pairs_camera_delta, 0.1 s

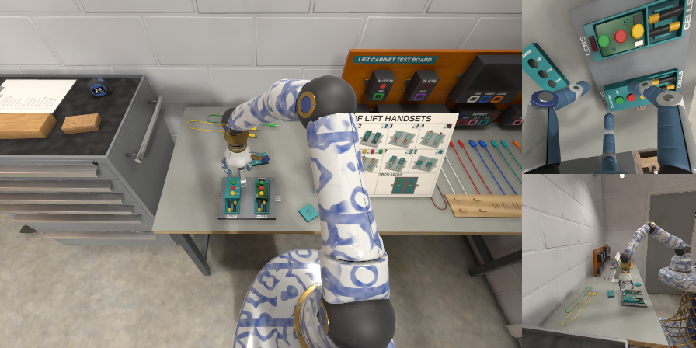R -74 1 888, -1 58 81, -71 57 -42, 63, tips 0 -41 147, 34 20 147, -34 20 147. Base. Camera 795, 0 -58 -82

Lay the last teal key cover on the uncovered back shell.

position x=+17 y=-24 z=+18 rotation rx=-0.3 ry=+10.6 rz=+15.1 grip=+22 thumb thumb_x=+0 thumb_y=-10 thumb_z=+0 index index_x=+11 index_y=+6 index_z=+0 middle middle_x=-9 middle_y=+5 middle_z=+0 | base forward=+0 left=+0 turn_left=+0.0
